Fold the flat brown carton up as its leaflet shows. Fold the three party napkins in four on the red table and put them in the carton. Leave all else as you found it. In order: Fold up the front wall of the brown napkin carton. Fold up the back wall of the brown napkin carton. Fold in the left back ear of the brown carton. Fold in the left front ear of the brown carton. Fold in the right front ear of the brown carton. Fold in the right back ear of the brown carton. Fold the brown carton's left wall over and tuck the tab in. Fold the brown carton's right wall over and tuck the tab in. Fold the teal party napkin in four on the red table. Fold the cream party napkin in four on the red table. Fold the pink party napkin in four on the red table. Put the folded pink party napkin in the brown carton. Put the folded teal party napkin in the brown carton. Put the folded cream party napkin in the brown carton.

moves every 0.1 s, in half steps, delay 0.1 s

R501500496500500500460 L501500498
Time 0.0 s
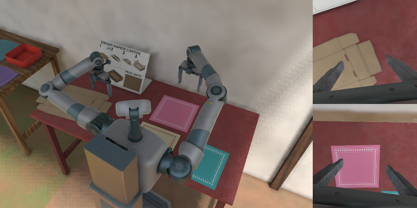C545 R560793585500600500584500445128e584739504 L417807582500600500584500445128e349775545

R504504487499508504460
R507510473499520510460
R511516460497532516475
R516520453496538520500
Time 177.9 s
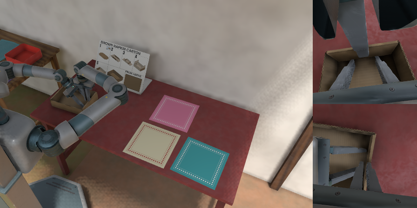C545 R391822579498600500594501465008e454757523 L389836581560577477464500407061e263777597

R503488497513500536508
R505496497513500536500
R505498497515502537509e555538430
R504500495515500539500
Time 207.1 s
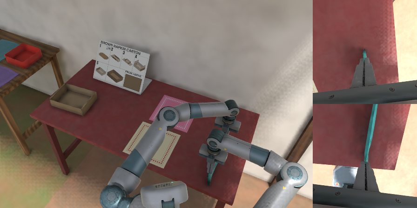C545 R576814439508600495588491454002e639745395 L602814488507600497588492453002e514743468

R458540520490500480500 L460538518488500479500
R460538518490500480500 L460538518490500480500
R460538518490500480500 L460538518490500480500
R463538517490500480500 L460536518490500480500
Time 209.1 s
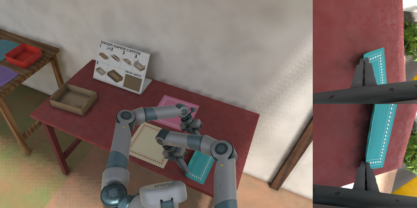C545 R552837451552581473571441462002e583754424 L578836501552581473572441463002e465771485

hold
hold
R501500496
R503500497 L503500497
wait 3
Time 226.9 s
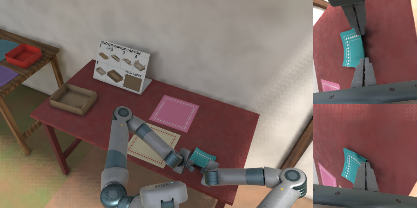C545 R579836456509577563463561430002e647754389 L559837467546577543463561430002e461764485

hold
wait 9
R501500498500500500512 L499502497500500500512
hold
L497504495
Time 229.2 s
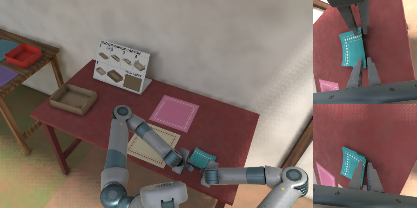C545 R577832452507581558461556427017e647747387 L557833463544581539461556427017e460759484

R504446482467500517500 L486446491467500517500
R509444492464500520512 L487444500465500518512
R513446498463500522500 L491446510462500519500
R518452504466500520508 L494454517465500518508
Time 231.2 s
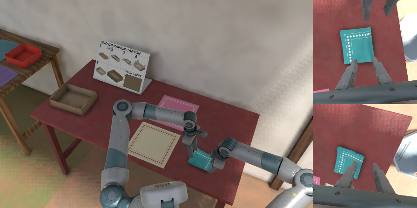C545 R582817447489597520469515406047e651737377 L561823475515599492453501412045e467750483

R505498478492478497500 L539544540503498511500
R503500478492478497500 L529552533506498508500
R503500478493478496500 L512560527
R503498478493478496503 L498566520
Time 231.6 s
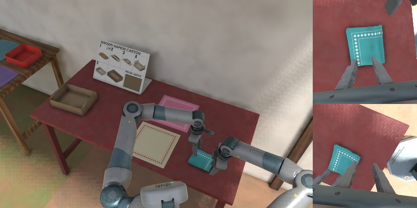C545 R583817444488598514481512403047e652738377 L567831481509599494453499412045e476754483

R503498478493478496500 L489558515
R503498478493478496500e497496501 L486548510e497520503
R503498478493478496500e497494501 L491530503e499510502
R505498478493478496500 L496520501
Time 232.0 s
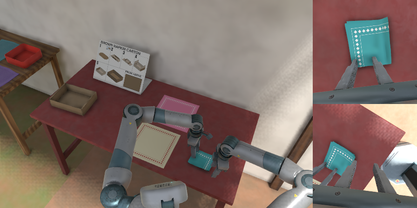C545 R583816440489599509494509401050e652737377 L565839483509599494453499411045e475758484

R504498482493482496500
R503500486494486498500
hold
R501502496498496499500
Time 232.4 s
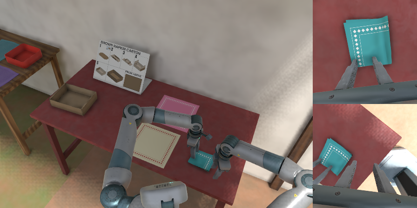C545 R584816438490599505503505400050e651737377 L565839483509599495453500411045e475758484

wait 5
R498500499
hold
hold
R497500497500496500500 L499488497
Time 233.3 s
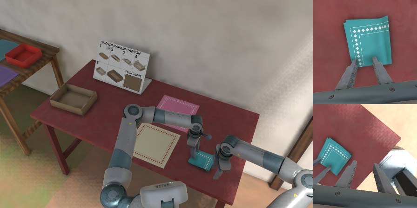C545 R584816438490599505503505400050e651737377 L565839483509599495453500411045e475758484

R495500496501490498500 L499466497
R494498494501484498500 L500442500499492502500
R492496491499480496500 L503426503501484503500
R493494489499478496500 L508424509501474504500
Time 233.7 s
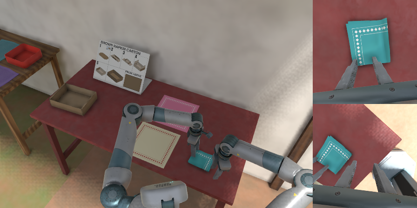C545 R583815438491599504509505401050e651737377 L565833483509599495455499411045e475756484

R492494491499476496500 L513430517501468504500e525454487
R492496493499476496500 L518440523498464506500e530460487
R489496494499476496500 L519450525498462506503e534464486
R487496494499476496500 L518460523498462506500
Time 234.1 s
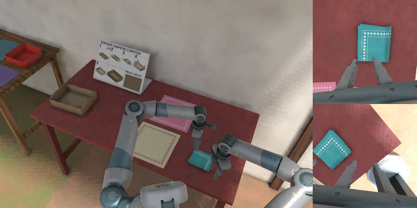C545 R582814437493600503522504403050e650737378 L568822486507600496472498404047e477749482

R487496494499476496500 L516468520501460504500
R487496494499476496500 L517474518501462504500
R487496496499476496500 L518480515501462504500
R487496496499476496500 L516482514501462504500
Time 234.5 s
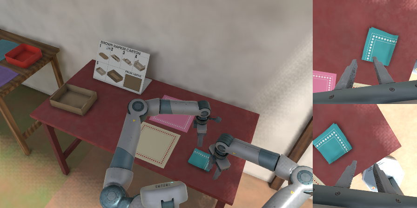C545 R580813436495600501537503407050e648736381 L571816490505600497496497400048e483744480

R486496497499476497500e487492513 L516484514503462505500
R486496497499476497500 L517484512503462503500
R484496497499478496500 L517486512503462503503
R484498497499478496500 L518488508501462504500
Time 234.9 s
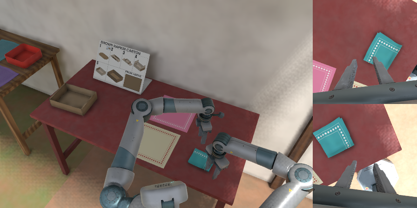C545 R578813436497600500549501413050e646735383 L574814493503600499518498402051e488742478

R484498499501476496500 L516492508501462504500
R484498499501476498500 L516494503501462504500e536490487
R484498499501476498500 L516496501501462503500e532490487
R481498500501476498500 L516494497501460503500e530488487
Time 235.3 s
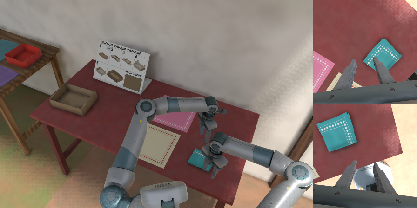C545 R575812436499600500560501420050e644735385 L577812494501600499539499408051e493741476

R478498501501476498500 L516496495501460503500
R475498504500476500500 L515496492500462500500
R473498506500476500500 L518498491500462500500
R470498507500476500500 L521498488500462500500
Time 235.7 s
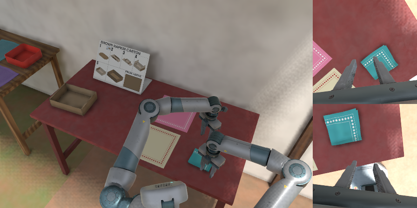C545 R572812436499600500569500428050e642735387 L579812493500600500556500417051e496740475

R470498507500476500500 L523500487500462500500
R470500507500476500500 L524500485500462500500
R468500508500476500500 L525500483500462500500
R467500510500476500500 L527500482500462500500e533492483
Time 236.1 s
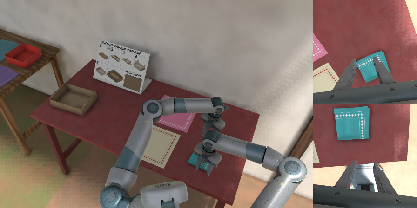C545 R567811438499600500580500440050e638736392 L584811491500600499574500433051e501739473

R467498512500478500500 L527498482500462500500
R472500510500480500500 L523500482500468500500
R477500507500484500500 L517500487500476500500
hold
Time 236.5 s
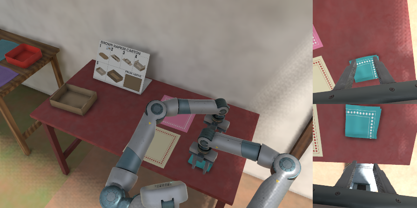C545 R562811440500600499586500449050e634736396 L588811489500600499586500448051e505738471

L504500495
hold
L499502496500498500500
hold
hold
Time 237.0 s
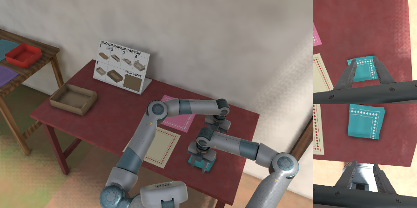C545 R562811440499600499587500451050e634736396 L588811488500600499587500451051e505738470

hold
B500503500
B500511502
B500524503
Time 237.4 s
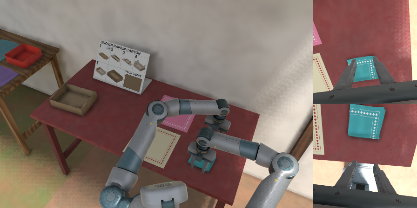C545 R561811441499600500587501451050e632736397 L587811489499600499587500451051e504738471

L493500502501500498500 B500537505
R491502503501500498500 B501548506
B501556508
B500561509
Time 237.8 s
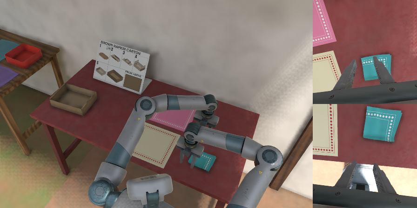C545 R542811451499600500588500453050e614736409 L567811500500600500588500453051e484737481

B500564509
B500566509
R499500497 B500564509
B500560509
